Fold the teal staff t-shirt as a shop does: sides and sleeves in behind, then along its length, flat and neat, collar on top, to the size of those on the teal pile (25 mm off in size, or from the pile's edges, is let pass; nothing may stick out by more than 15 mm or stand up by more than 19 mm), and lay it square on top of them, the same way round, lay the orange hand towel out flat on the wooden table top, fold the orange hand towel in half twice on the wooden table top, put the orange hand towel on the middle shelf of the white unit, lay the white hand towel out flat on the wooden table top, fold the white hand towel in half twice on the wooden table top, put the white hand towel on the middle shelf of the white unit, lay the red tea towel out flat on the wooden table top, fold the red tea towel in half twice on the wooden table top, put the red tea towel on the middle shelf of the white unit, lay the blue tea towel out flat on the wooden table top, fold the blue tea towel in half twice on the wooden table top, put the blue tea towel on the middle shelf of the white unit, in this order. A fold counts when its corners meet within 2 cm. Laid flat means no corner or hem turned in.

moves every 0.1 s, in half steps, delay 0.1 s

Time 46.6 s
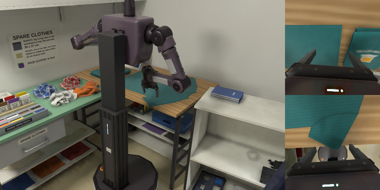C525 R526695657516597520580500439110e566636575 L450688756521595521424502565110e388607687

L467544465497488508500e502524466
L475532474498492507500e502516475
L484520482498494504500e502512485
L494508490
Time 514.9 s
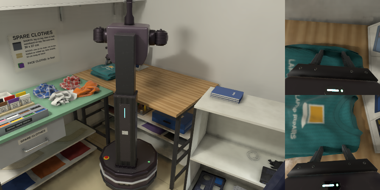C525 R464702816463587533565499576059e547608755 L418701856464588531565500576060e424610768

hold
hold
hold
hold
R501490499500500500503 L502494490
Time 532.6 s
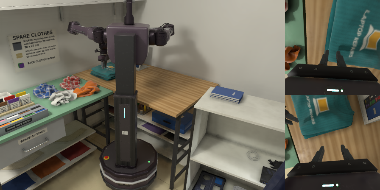C525 R477670790477595521577505564055e562591754 L417685784497600503553499585031e367587738

L478444482504480504506
L474440480503480503500
L474440477503482503503
L478450482503486503500
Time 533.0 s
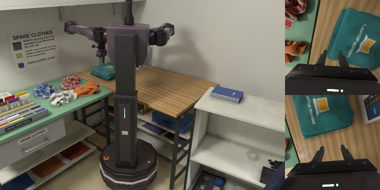C525 R477670790477595521577505564055e562591754 L412672780495600506540497592040e362586730

L484464485501490501500
L492480491
hold
hold
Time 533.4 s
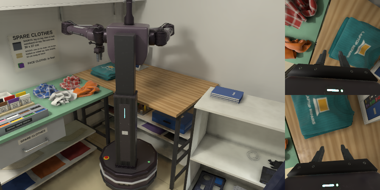C525 R477670790477595521577505564055e562591754 L409667779494600506536497593040e360586726

hold
hold
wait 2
L502498496
hold
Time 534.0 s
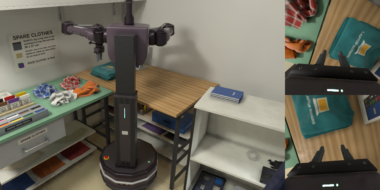C525 R477670790477595521577505564055e562591754 L409667779494600506536497593040e361586727

hold
L502502511500502503500
L501504526501504504503e513486526
L500508543502506506500e522482537
L500510554502508506504
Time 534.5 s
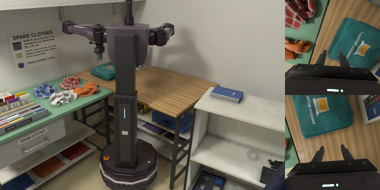C525 R477670790477595521577505564055e562591754 L409668783492599506538497593040e363583731

L498512558502510506500
L498510558505510506506
L499510557505510506500
L499512557504510507508
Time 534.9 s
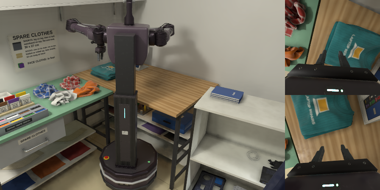C525 R477670790477595521577505564055e562591754 L408671796488599509545497589040e369582740

L498512558504510507500
L498512558504510507500
L498510558502510506500
L499510557502510506504
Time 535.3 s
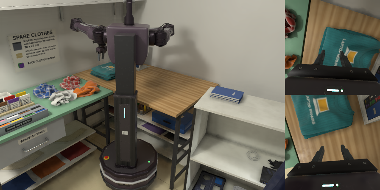C525 R477670790477595521577505564055e562591754 L408675809484598512551498586048e376583748

L499510557505510506500
L498512558505510506500e543498537
L498510558504510507500e546502537
L499510557504510507503e546506534
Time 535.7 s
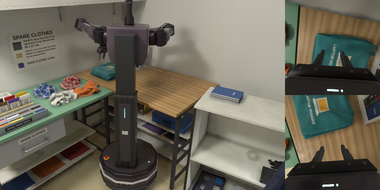C525 R477670790477595521577505564055e562591754 L407678825480597516559499581052e384583755

L499512557504510507500e548512533
L499510557505510506500
L499508544504508504500
L500504530503506503500
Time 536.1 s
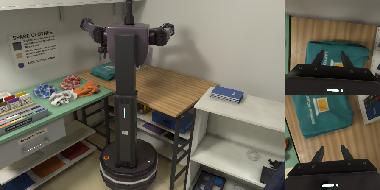C525 R477670790477595521577505564055e562590754 L406681836477595519564500577055e393585761

L499500514
L501498501501500501500
hold
hold
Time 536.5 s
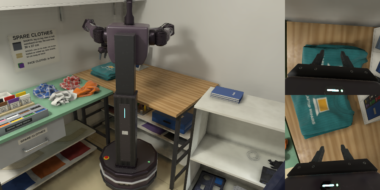C525 R477670790477595521577505564055e562590754 L406681839476595520565500576055e395586762

L494504508500500500504
L486512520499498499511
L481522530497498497500
L479526537497498497517
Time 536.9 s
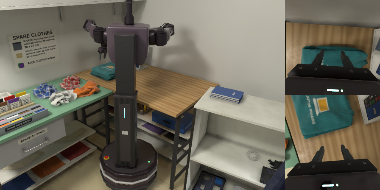C525 R477670790477595521577505564055e562590754 L403684844477596519564500576055e399589764

L480530534497498497500
L483530526497496497510
L489528515
L495530507501498499500
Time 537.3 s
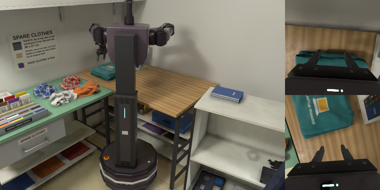C525 R477670790477595521577505564055e562590754 L399692851479597516563501578076e412599768

L497536500
L499540496e552558499
L502538493
L502532493
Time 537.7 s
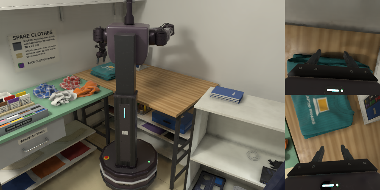C525 R477670790477595521577505564055e562591754 L399701852480597516562500578076e421610768

L502520490
L502510490
L502500490
L504498486
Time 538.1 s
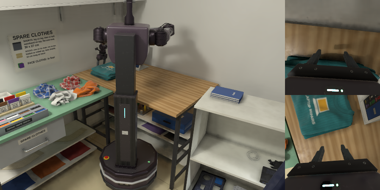C525 R477670790477595521577505564055e562591754 L399704852480597516562500578076e424614767

L506496486
L508496485e490488504
L509494484e486486502
L510494481e489494499
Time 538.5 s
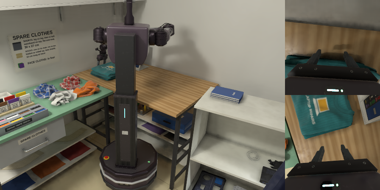C525 R477670790477595521577505564055e562591754 L400705851480596516562500578076e421611767

L513498478e486496502
L513496478e479492500
L511494482e484490500
L509494486e496496501
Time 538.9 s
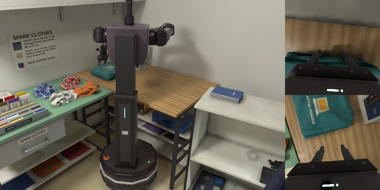C525 R477670790477595521577505564055e562590754 L402704849480596517562500578076e415608767

L503494492
L495494497
L492490499
L494484500
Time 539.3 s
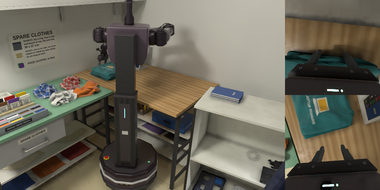C525 R477670790477595521577505564055e562591754 L402704849480596516562500578076e416608767

L496476496
L501470492500500500500
L501464489
L505458488500500500497
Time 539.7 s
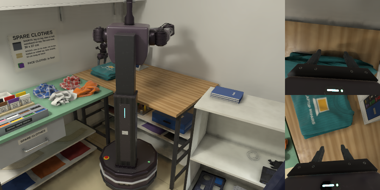C525 R477670790477595521577505564055e562591754 L401698850480597516563500578076e413604768

L504456486
L505458485501502501490
L507460478503502503500
L511460474503502503493
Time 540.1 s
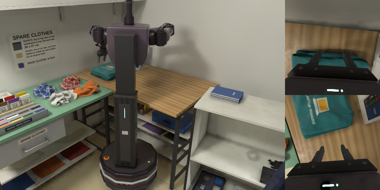C525 R477670790477595521577505564055e562591754 L402690847479596518563500578066e403596766

L516458467503504503500
L518458463503504503497
L516466467503502503500
L514476477
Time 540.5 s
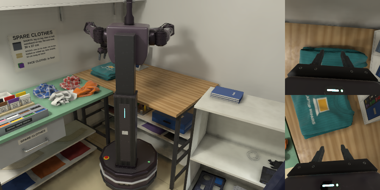C525 R477670790477595521577505564055e562591754 L405681841477595521565499576056e394590762

L508486485
hold
hold
hold
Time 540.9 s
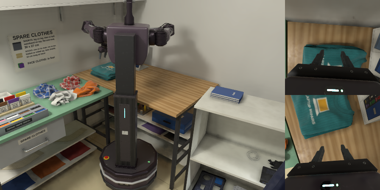C525 R477670790477595521577505564055e562591754 L406680839477595521565499576056e393589761

L501508486
L499520474499500499497
L495530467497500497500
L495536461496500496500
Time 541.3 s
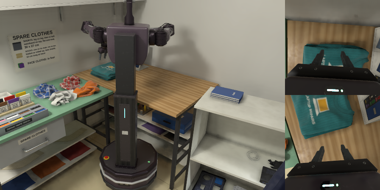C525 R477670790477595521577505564055e562591754 L406683836478595520565499576056e390591759

L495538464495500494500
L499538474495500494500
L501536486
L502534493
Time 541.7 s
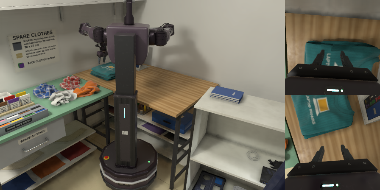C525 R477670790477595521577505564055e562591754 L405692830481597516565500576053e387594758

L502534496
L500534497500502500497
L499526499
L499516499500500500500
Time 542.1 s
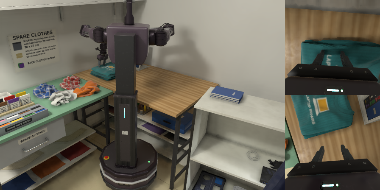C525 R477670790477595521577505564055e562591754 L404700830482597516566500576053e389598759

L496506501
L494500502
L491498505
L490498506
